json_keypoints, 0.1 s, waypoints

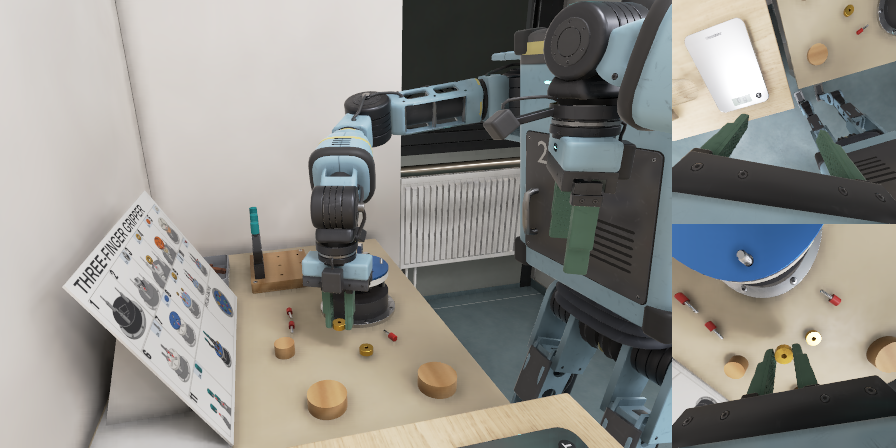R 477 -87 60, 1 0 -100, -86 51 0, 24. L 291 194 282, 0 0 -100, -57 -82 0, 94. Base. Camera 663 553 473, -26 -91 -33, -96 29 -4
{"right": {"points": [476.3, -87.6, 180.0, 495.8, -98.7, 60.0, 458.0, -76.3, 59.9]}, "left": {"points": [290.3, 193.7, 402.1, 258.2, 146.9, 281.9, 323.2, 241.0, 282.2]}, "base": [0.0, 0.0, 0.000]}

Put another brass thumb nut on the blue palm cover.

{"right": {"points": [470.5, -98.7, 207.8, 489.3, -97.9, 87.8, 451.5, -101.1, 87.9]}, "left": {"points": [291.8, 193.6, 401.7, 258.2, 146.3, 282.1, 323.0, 240.5, 281.3]}, "base": [0.1, 0.1, 0.000]}
